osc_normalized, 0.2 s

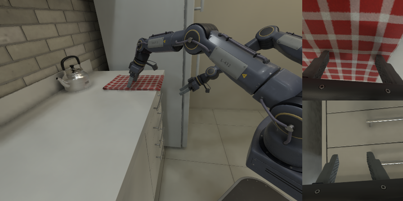R 674 -2 33, 58 58 -57, -71 71 0, 51. L 756 312 168, 35 30 -89, -65 76 0, 84. Camera 21 639 477, 75 -45 -48, -55 -83 -8

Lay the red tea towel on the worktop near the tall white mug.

[0.002, -0.003, -0.001, 0.000, 0.000, 0.000, 0.08, -0.011, 0.013, 0.009, 0.000, 0.000, 0.000, -0.53]
